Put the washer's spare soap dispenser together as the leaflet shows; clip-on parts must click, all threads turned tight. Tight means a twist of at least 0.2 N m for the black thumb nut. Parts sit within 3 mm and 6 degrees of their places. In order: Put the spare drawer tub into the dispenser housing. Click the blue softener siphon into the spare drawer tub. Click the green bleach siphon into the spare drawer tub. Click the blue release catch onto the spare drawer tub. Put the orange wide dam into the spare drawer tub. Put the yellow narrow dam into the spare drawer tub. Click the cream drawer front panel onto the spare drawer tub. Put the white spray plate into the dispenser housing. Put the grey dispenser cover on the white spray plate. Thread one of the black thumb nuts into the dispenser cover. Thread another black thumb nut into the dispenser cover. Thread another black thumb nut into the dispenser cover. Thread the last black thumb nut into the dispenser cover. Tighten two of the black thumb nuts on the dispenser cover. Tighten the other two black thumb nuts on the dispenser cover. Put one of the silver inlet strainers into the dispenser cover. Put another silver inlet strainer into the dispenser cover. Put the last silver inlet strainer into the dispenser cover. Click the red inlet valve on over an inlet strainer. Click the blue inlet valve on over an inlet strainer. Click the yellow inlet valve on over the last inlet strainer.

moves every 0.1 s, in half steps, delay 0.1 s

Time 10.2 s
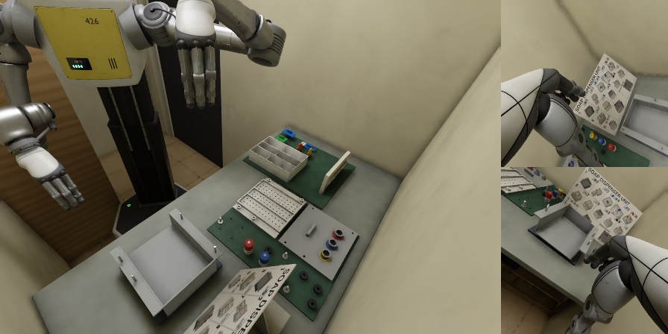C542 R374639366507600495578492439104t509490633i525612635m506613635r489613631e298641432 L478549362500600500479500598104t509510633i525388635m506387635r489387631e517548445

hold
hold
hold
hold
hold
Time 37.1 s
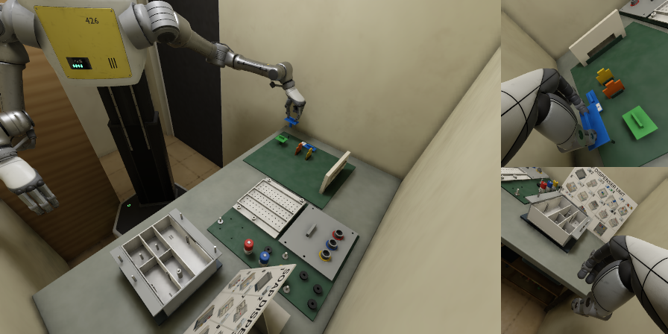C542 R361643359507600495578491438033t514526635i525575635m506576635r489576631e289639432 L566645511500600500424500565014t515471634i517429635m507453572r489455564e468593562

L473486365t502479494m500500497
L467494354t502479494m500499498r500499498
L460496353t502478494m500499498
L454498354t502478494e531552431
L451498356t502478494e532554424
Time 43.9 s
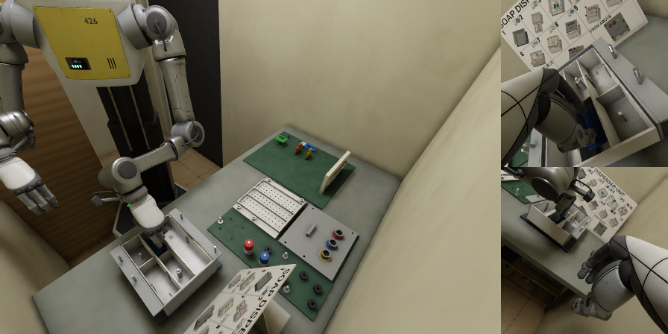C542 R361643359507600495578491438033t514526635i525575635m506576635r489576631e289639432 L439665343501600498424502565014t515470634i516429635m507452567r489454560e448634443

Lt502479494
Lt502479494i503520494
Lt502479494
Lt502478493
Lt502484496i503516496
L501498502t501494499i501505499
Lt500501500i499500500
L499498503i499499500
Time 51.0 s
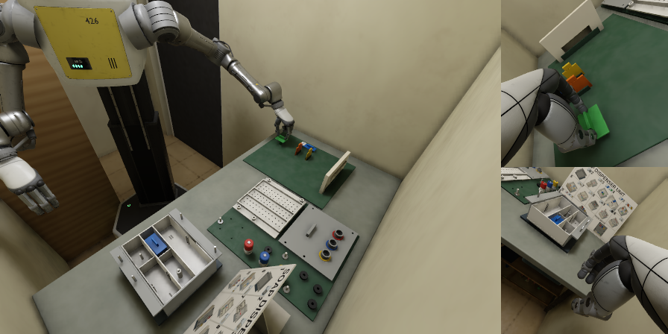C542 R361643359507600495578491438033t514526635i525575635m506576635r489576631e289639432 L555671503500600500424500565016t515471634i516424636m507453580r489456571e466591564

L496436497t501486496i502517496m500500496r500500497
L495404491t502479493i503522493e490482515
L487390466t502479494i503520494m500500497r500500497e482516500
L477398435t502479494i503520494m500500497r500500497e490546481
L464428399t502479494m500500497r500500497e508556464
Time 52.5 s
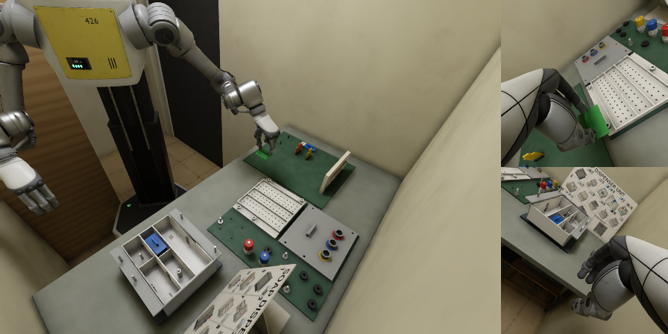C542 R361643359507600495578491438033t514526635i525575635m506576635r489576631e289639432 L522643427500600500424500565014t515469634i517427635m507451568r489453560e479622521

L412496377t502479494
L408498379501502502500t502479494
L405498381t502479494
L402496384498502501500t502479494
L400496388t502479493
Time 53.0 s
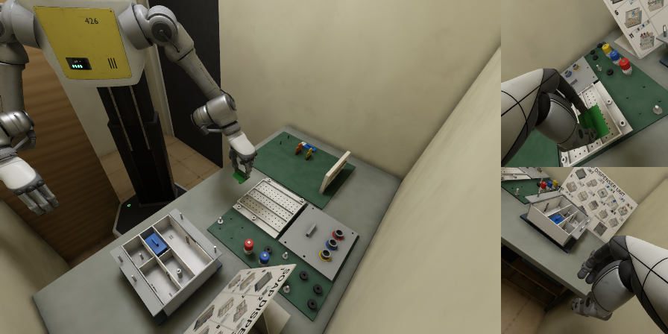C542 R361643359507600495578491438033t514526635i525575635m506576635r489576631e289639432 L498643394500600500425500566014t515469634i517427635m507451568r489453560e477632487

L394498391t502479493
L391498393500502500500t502479493e456508379
L388498396t502480494e451502383
L386498400t502480494e442498388
L383498404498502501500t502480494e434494393
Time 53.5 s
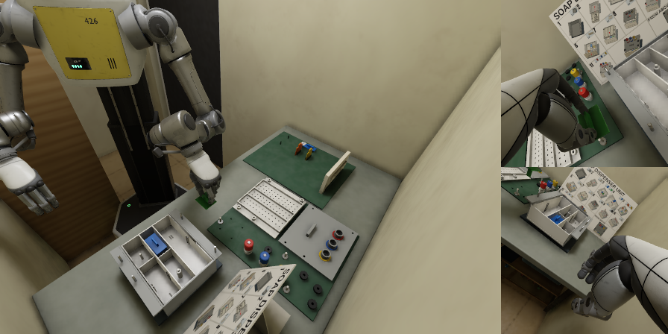C542 R361643359507600495578491438033t514526635i525575635m506576635r489576631e289639432 L470643365500600500425500566014t515469634i517427635m507451568r489453560e464634455

L380496407t502480494e428486400
L379496413t502480494e431478405
L379498417t502480494e439472410
L395504431498502501500t502480494e445474427
L421514449t502480494
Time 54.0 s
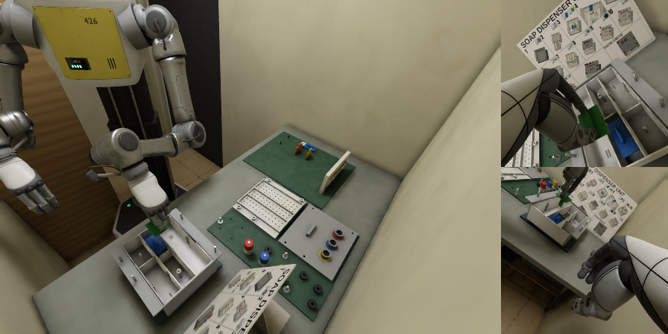C542 R361643359507600495578491438033t514526635i525575635m506576635r489576631e289639432 L438643341500600500426500567014t515469634i517427635m507451568r489453560e446629431

L454536473t502480494
L479556491t502480494
L496552502t502480494
L502536504t502480494
L504516503t502480494
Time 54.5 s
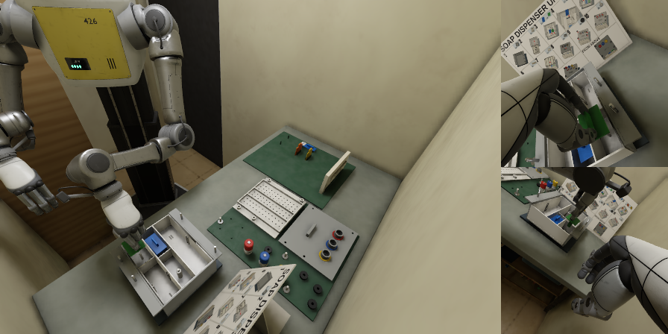C542 R361643359507600495578491438033t514526635i525575635m506576635r489576631e289639432 L429653335500600500426500567014t515469634i517427635m507451568r489453560e441629431

Lt502480494
Lt502480494
Lt502480494
Lt502480494
Lt502480494
L502500504t502480494
L503500505t502480494
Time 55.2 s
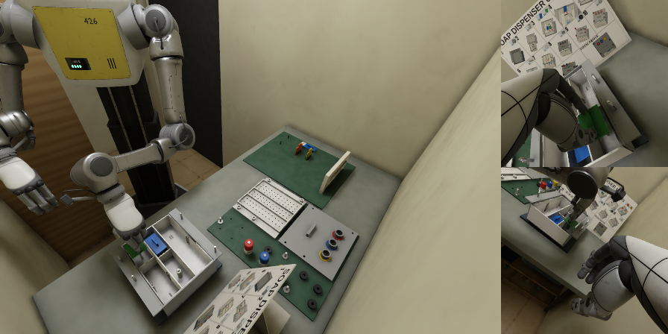C542 R361643359507600495578491438033t514526635i525575635m506576635r489576631e289639432 L429655335500600500426500567014t515469634i517427635m507451568r489453560e441630432

L503498505t502480494
Lt502480494
Lt502480494
Lt502480494
L499500503499498498500t502480494
L500500504495496498500t502480494
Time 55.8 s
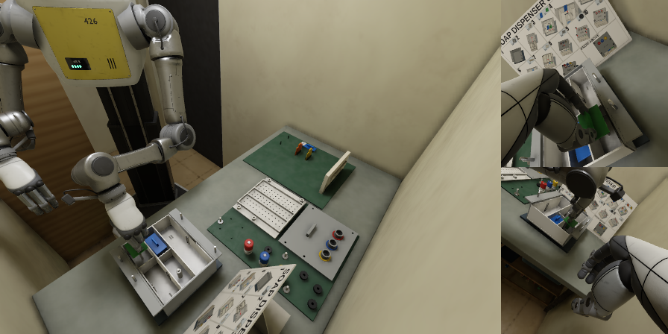C542 R361643359507600495578491438033t514526635i525575635m506576635r489576631e289639432 L429655335500600499426501567014t515469634i517427635m507451568r489453560e441630432

L500504504493496499500t502480494
L500510504t502480494
L501514502t502480494
L501514502t503480494
L501512502t503480493
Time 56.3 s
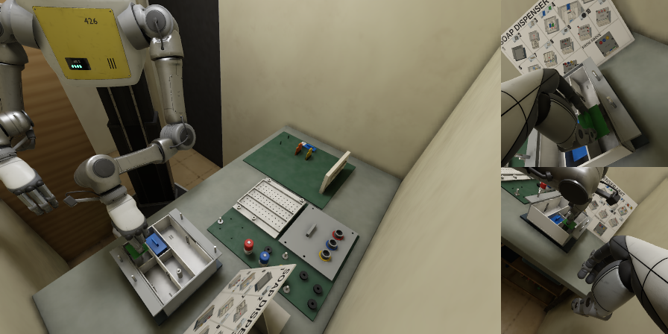C542 R361643359507600495578491438033t514526635i525575635m506576635r489576631e289639432 L429658336501600497425503566014t515469634i517427635m507451568r489453560e441631434

Lt503479493
Lt503479494
Lt503480494
Lt503480494
L499502503t503479494e509496495
L499510503t503479494e516494496
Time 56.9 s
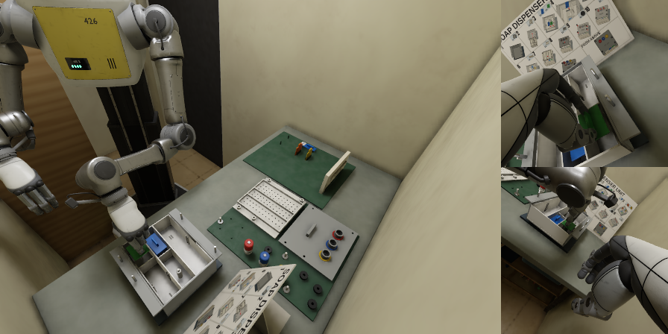C542 R361643359507600495578491438033t514526635i525575635m506576635r489576631e289639432 L429659336501600496425503566014t515469634i517427635m507451568r489453560e442631434

L501518502t503479494e517496498
L503522501t503479493e515496499
L501524502t503479493e515496499
L499522503t503479493e515496499
L499520503t503480494e514496497
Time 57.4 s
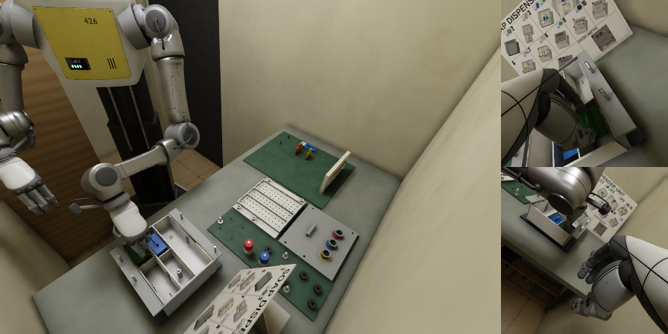C542 R361643359507600495578491438033t514526635i525575635m506576635r489576631e289639432 L429665336501600496425503566014t515469634i517427635m507451568r489453560e446630434

L502518504e514494497
L504520503e512496498
hold
L504516503t502480494i503521494
L504508503t502480494
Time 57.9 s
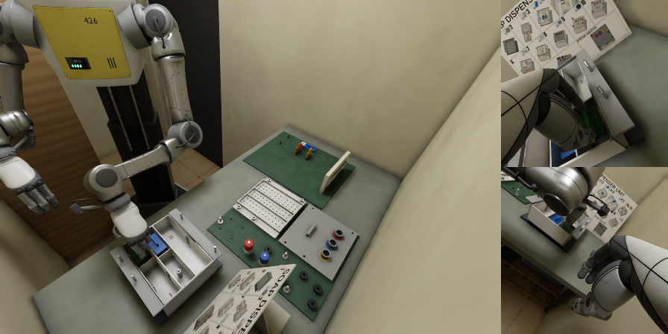C542 R361643359507600495578491438033t514526635i525575635m506576635r489576631e289639432 L429665336500600496425503566014t515469634i517427635m507451568r489453560e448629433

L504500503t502480494
L502496504t502480494
L502492504t502480494
Lt502480494
Lt502480494
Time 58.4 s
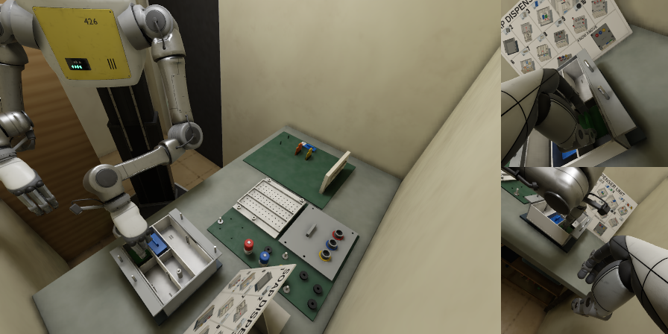C542 R361643359507600495578491438033t514526635i525575635m506576635r489576631e289639432 L429665336501600497425503566014t515469634i517427635m507451568r489453560e449629433

Lt502480494
L499496503t502480494
Lt501489497i501512497
L499498503t500499500i500501500
Lt500501500i500499500
hold
L501492502t500500499i501500500
L501482502t500501500i500499500
L501472502t499504500i500496500
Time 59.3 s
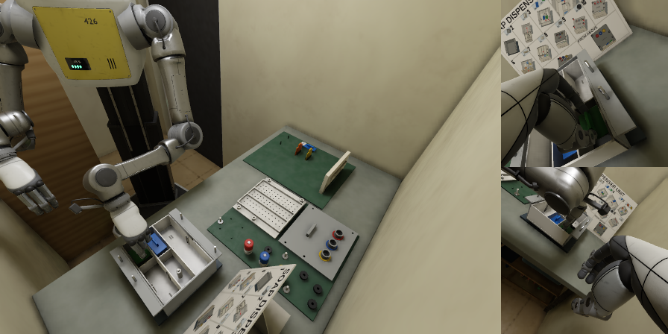C542 R361643359507600495578491438033t514526635i525575635m506576635r489576631e289639432 L429664336501600496425503566017t515472634i517425636m507451568r489453560e448629433

L501468502t499508500i500494499m500501505r500502505
L501474502t499506500i499496500m500502508
Lm499502508r500501506
L499496503m499500506r500501506
Lm500499504r500501505
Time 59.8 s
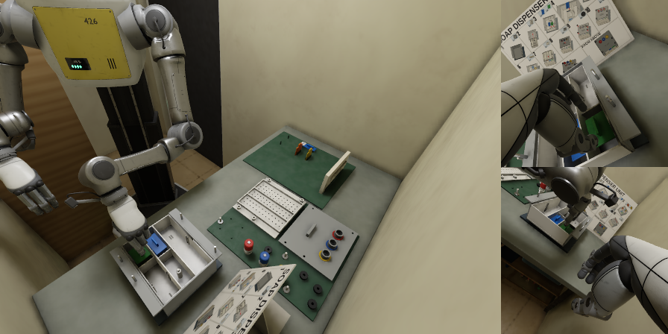C542 R361643359507600495578491438033t514526635i525575635m506576635r489576631e289639432 L429658336501600496425503566026t514479634i516419636m507454577r489456567e449628432

Lr500501503
hold
Lr500500501
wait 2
Lt500501501i500499500
Lt499507501i500492501
Lt497517502i500481501
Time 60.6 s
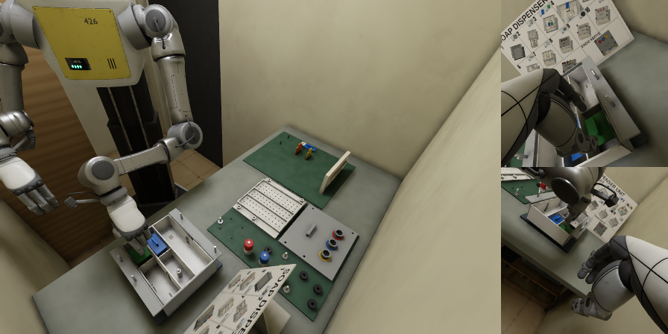C542 R361643359507600495578491438033t514526635i525575635m506576635r489576631e289639432 L429658336501600496425503566031t513481635i516416636m507453580r489457571e449628432

Lt496525500i500474499
Lt496523497i500479497
hold
hold
hold
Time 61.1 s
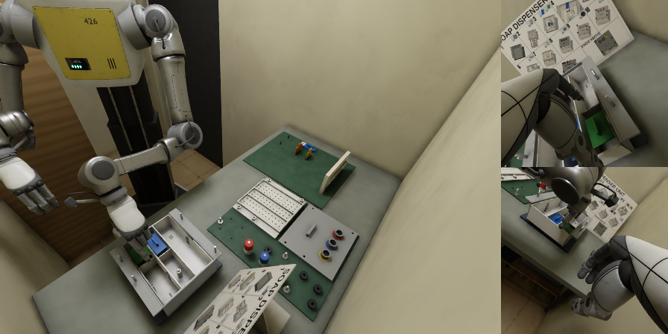C542 R361643359507600495578491438033t514526635i525575635m506576635r489576631e289639432 L429658336501600496425503566072t509510633i516391635m507453580r489457571e449628432

hold
L506486506t501493501i500501500
L519470515t501490501i500505500
L546448535t502488501i500507500e542496514
L574438554t502490500i500505498e562498531
L599454572t502490497i500503498e575502555
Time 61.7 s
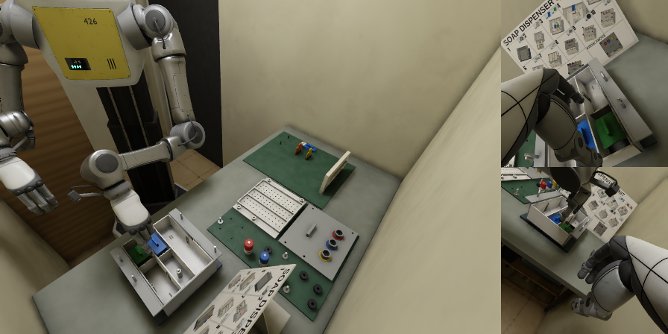C542 R361643359507600495578491438033t514526635i525575635m506576635r489576631e289639432 L436651340501600496425503566056t511498634i516400637m507453580r489457571e456628436

L613478585503500501500t502490494i500504499e579506576
L618492589t502490491i500507496e578504592
L619498591t502493493i500510493e576498600
L617500592t501496495i500510490e573492604
L614500595t501498497i500504495e569486608
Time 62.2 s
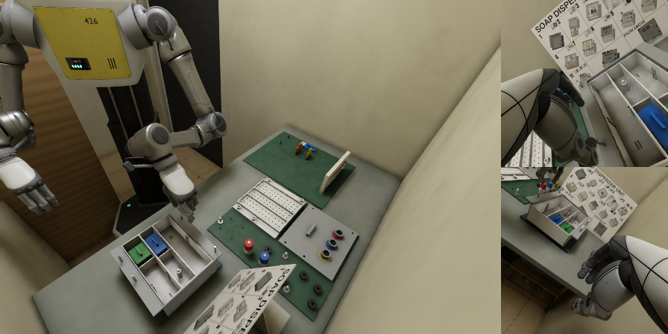C542 R361643359507600495578491438033t514526635i525575635m506576635r489576631e289639432 L466646362500600497425502566034t514483624i516412629m507453580r489457571e477629461

L612498595502498499500i500504496e563478609
L612498595t500499499
L611498597502500499500t499500503i500501500
L609498598502500499500t500496502i501505499m500500499r500500499
L607498599t500499499i500501499m500500501r501500500e536450614
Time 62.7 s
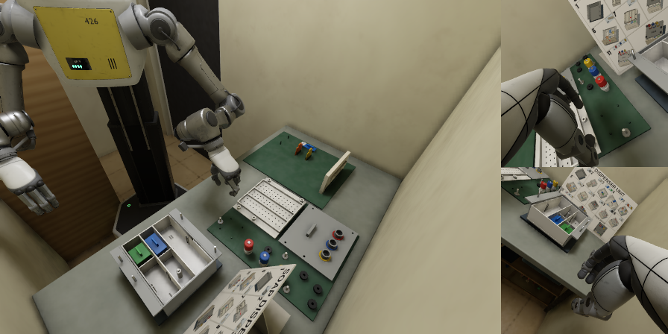C542 R361643359507600495578491438033t514526635i525575635m506576635r489576631e289639432 L496647387500600498425501566030t514482624i516418625m507453580r489457571e491621493

L606498600t500498499i500502499m499500500r501500500
L604498601502498499500t500501499i500498500m500500501r500500501
L602498602
L601498605
L601496605
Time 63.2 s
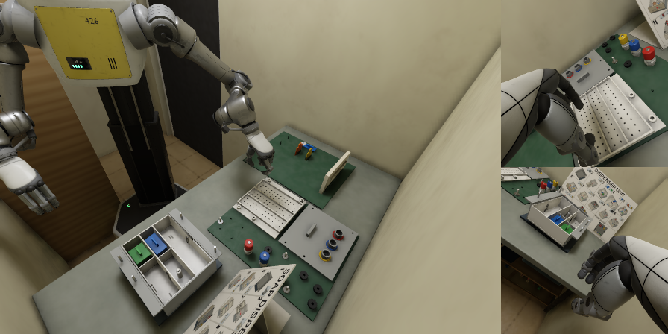C542 R361643359507600495578491438033t514526635i525575635m506576635r489576631e289639432 L524647414500600499424501566028t515480623i517419623m507453580r489457572e495606522

L599498606502500499500
L598498607e497438572
L597498609e496440565
L595496610e494444557
L593498611e496446548
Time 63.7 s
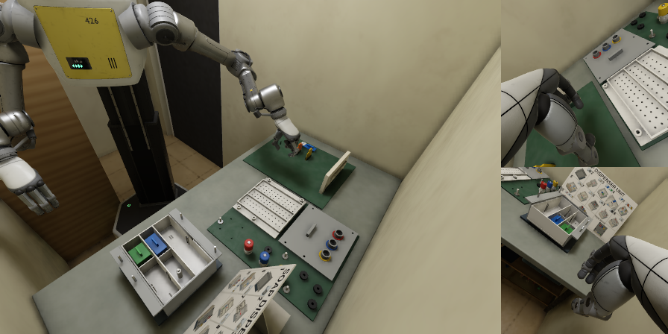C542 R361643359507600495578491438033t514526635i525575635m506576635r489576631e289639432 L551647442499600500425500566028t515480623i517419623m507453580r489457572e494590541

L593500611
L591512615
L591530615
L589560616
L585584613
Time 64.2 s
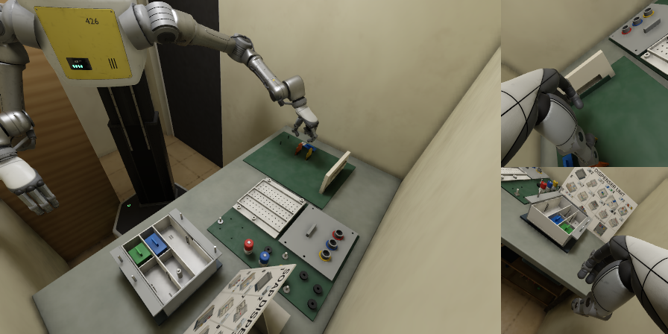C542 R361643359507600495578491438033t514526635i525575635m506576635r489576631e289639432 L576651472499600499425500566028t515480623i517419623m507453580r489457572e496579547

L575592603
L562584587
L538558559
L516530530
L503512510
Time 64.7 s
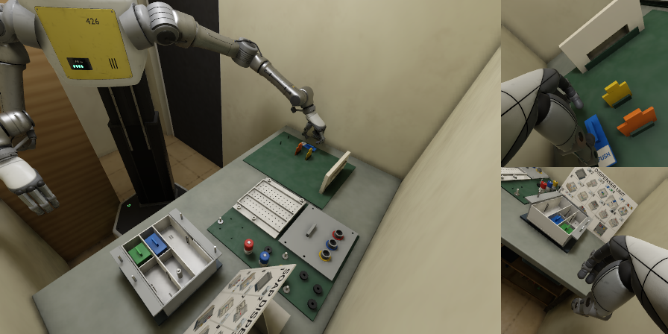C542 R362643359507600495578491438033t514526635i525575635m506576635r489576631e288639432 L593671494500600499424501566028t515480623i517419623m507453580r489457572e500584538

hold
L497498499502500499500
hold
hold
hold
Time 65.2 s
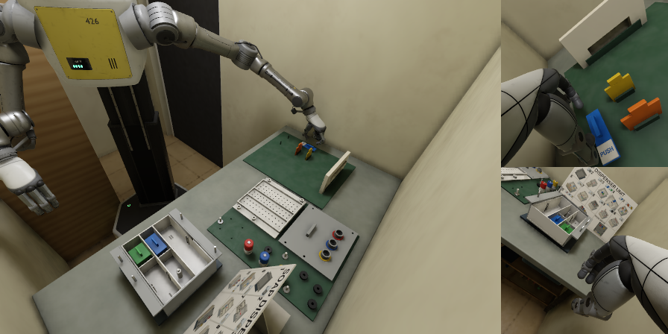C542 R361643359507600495578491438033t514526635i525575635m506576635r489576631e288639432 L594672494500600500424500566028t515480623i517419623m507453580r489457572e500585537

hold
L496498500
L493496499
hold
hold
hold
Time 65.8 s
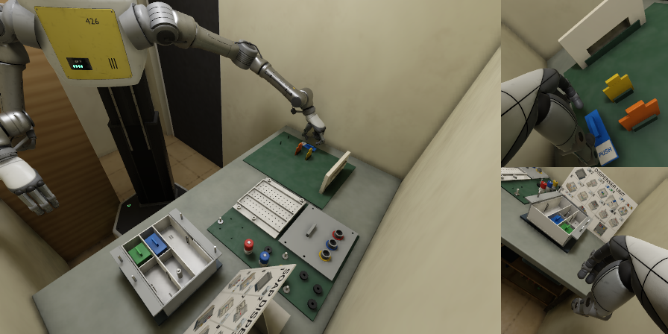C542 R361643359507600495578491438033t514526635i525575635m506576635r489576631e288639432 L593672494500600500424500566028t515480623i517419623m507453580r489457572e500584538

L499504503
L499512503
L498526501
L498536501
L498530501
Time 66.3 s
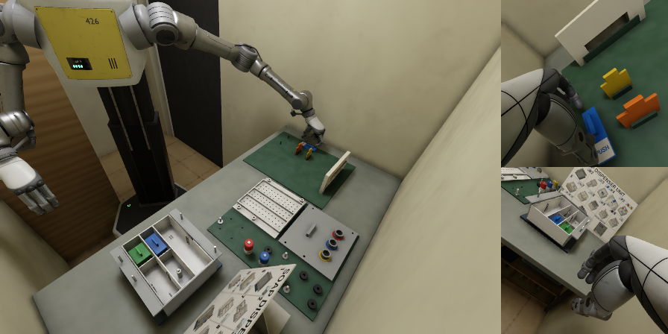C542 R361643359507600495578491438033t514526635i525575635m506576635r489576631e288639432 L593678494500600500424500566028t515480623i517419623m507453580r489457572e500589534

L498518501
hold
L496502502
hold
hold
Lt500497500i500503500
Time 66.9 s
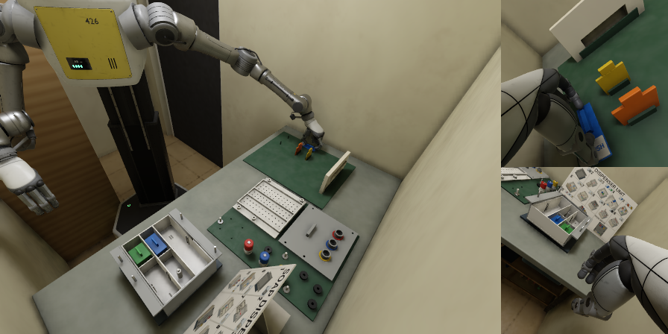C542 R361643359507600495578491438033t514526635i525575635m506576635r489576631e289639432 L593680494500600500424500566028t515480622i517419623m507453580r489457572e500590532

Lt501495500i500505500
hold
Lt501496500i501505500
Lt500501500i501505500
Li500502500
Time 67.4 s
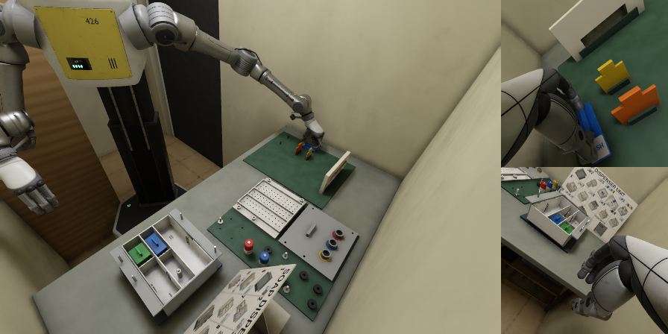C542 R361643359507600495578491438033t514526635i525575635m506576635r489576631e289639432 L593680494500600500424500566022t515477621i518425624m507453580r489457572e500590533

Lt500495500i500504499m500500499r500500499
L496498502t501489499i501509497m500500496r500500497
L496488502t501484497i502513495
L498470501t501486497m500500497r500500497
L498434501t501485497i503515495m500500497r500500497
L496402500t501485497m500500497r500500497
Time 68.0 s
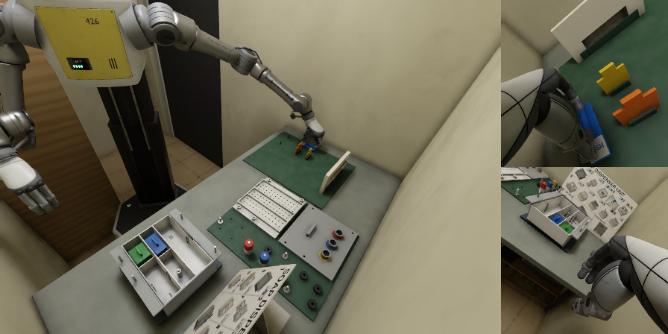C542 R361643359507600495578491438033t514526635i525575635m506576635r489576631e288639432 L594677494500600500424500565019t516474622i517426623m507453576r489456568e500586537

L484392491t501485497m500500497r500500497
L471402475t501485496m500500497r500499497
L448434444t501485496m500500497r500499497
L426466417t501486496m500500497r500499497
L407488398t501486496m500500497e472540515
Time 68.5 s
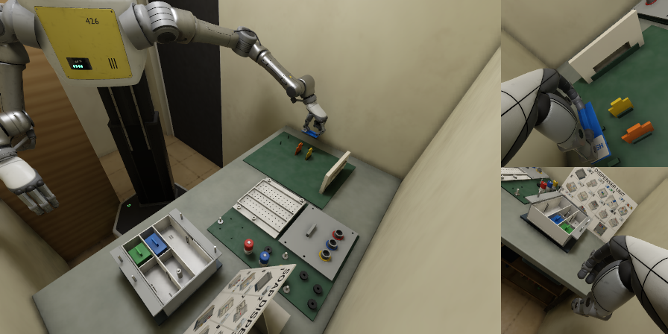C542 R361643359507600495578491438033t514526635i525575635m506576635r489576631e288639432 L586654486501600501424500565019t516474622i518426624m507452571r489455563e497573547

L398498389t501486496m500499498r500499498
L396498386t501486497m500499498
L398498385t501486497r500498499
L399498384t501486497
L399498384
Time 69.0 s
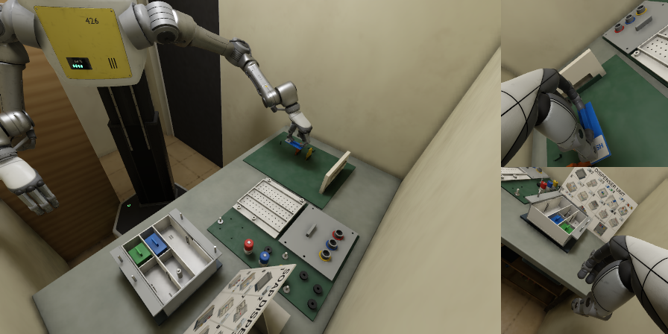C542 R361643359507600495578491438033t514526635i525575635m506576635r489576631e289639432 L560654456501600500424500565019t516474622i518426624m507451568r489453560e491591544

L400498385
L401498387
L400498385
L402498384
L402498384
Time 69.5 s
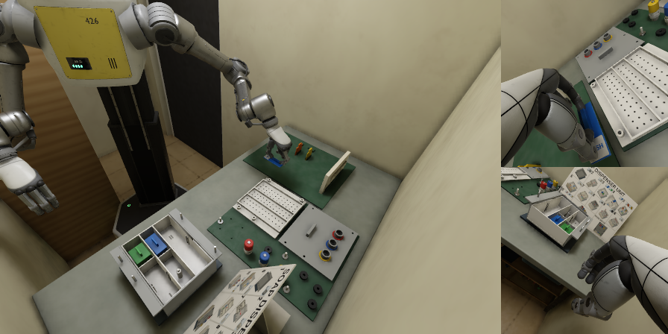C542 R361643359507600495578491438033t514526635i525575635m506576635r489576631e289639432 L534654425501600500424500565019t516474622i518426624m507451567r489453560e492608525

L404496384500504500500e507550394
L406496383
L406498383499502503500
L406498383
L406496380
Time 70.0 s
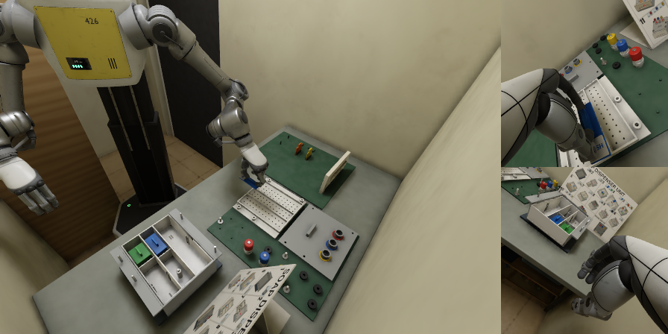C542 R361643359507600495578491438033t514526635i525575635m506576635r489576631e289639432 L509654394500600500425500566019t516474622i518426624m507451567r489453560e490622495

L408496379
L408498379500502500500e464520365
L411498380e462510369
L414496378498502501500
L417496374
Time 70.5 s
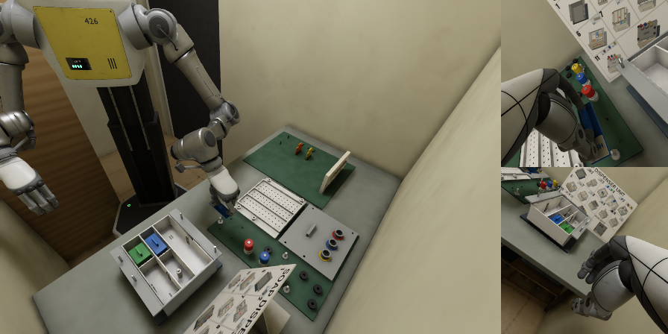C542 R361643359507600495578491438033t514526635i525575635m506576635r489576631e289639432 L485654361500600501426499567019t516474622i518426624m507451567r489453560e479627459

L419496373498502501500
L422496376
L432498382
L450508406e454468414
L468520436
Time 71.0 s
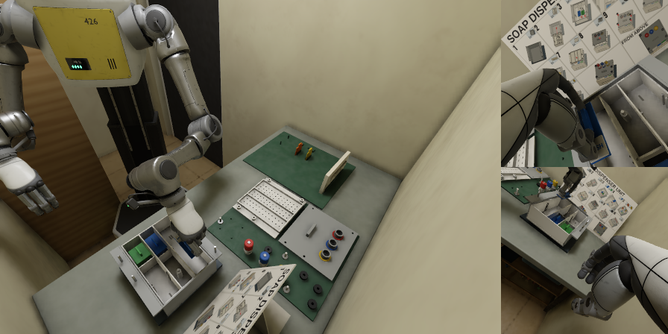C542 R361643359507600495578491438033t514526635i525575635m506576635r489576631e289639432 L466654328499600501426499568019t516474622i518426624m507451567r489453560e464621429

L486526469
L495526491
L501516502
hold
L502500504
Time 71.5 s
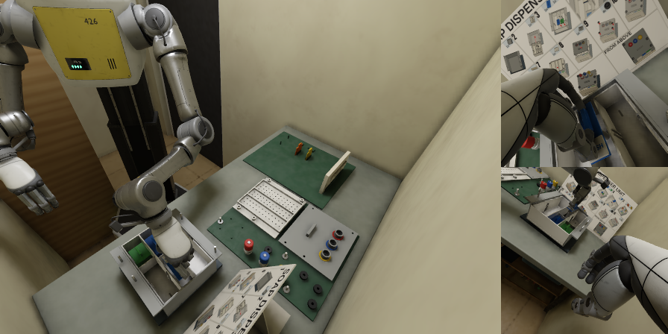C542 R361643359507600495578491438033t514526635i525575635m506576635r489576631e289639432 L462659321499600500426499568019t516474622i518426624m507451567r489453560e461620425

hold
hold
hold
L502498504
L503498505
hold
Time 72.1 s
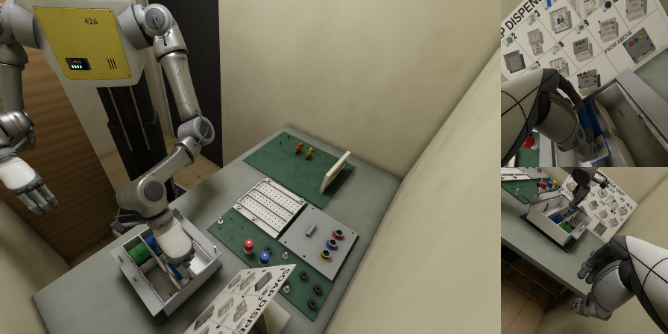C542 R361643359507600495578491438033t514526635i525575635m506576635r489576631e289639432 L463660321499600500426500568019t516474622i518426624m507451567r489453560e461620426

hold
hold
L499504503499498498500
L499508503499496498500
L499512503t503485497i501515495
L499514503500498500500
